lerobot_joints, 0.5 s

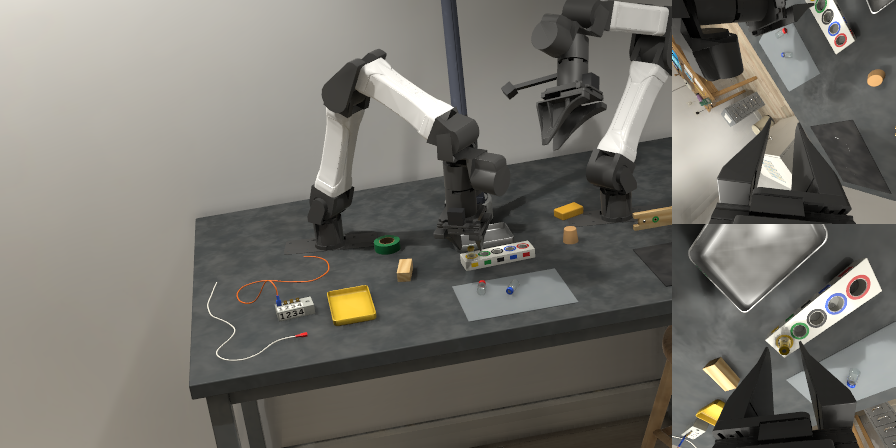R joints 54 20 98 63 90 70, 224 -6 46, -2 -2 -100, 29 96 -3, 38. L joints 47 -39 111 74 111 91, 217 160 237, 62 -14 -77, -58 59 -57, 32. Camera 2055 -21 923, -91 -12 -40, -7 99 -14
{"right_j1.pos": 53.8, "right_j2.pos": 20.3, "right_j3.pos": 97.9, "right_j4.pos": 63.3, "right_j5.pos": 90.0, "right_j6.pos": 70.4, "right_grip.pos": 51, "left_j1.pos": 47.3, "left_j2.pos": -38.8, "left_j3.pos": 110.9, "left_j4.pos": 73.9, "left_j5.pos": 111.1, "left_j6.pos": 91.5, "left_grip.pos": 43}

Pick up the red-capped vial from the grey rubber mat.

{"right_j1.pos": 48.1, "right_j2.pos": 32.2, "right_j3.pos": 71.7, "right_j4.pos": 76.5, "right_j5.pos": 90.0, "right_j6.pos": 55.8, "right_grip.pos": 51, "left_j1.pos": 47.4, "left_j2.pos": -38.8, "left_j3.pos": 110.9, "left_j4.pos": 73.9, "left_j5.pos": 111.1, "left_j6.pos": 91.5, "left_grip.pos": 43}
